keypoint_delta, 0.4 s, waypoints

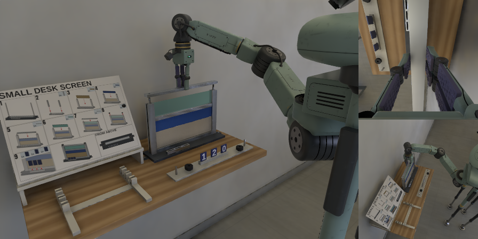R 13 230 1058, 0 100 0, -59 0 81, 25. Base. Camera 1310, -1 34 94, 100 3 0

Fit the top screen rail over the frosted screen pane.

R500509500485501521515501480 B500500500
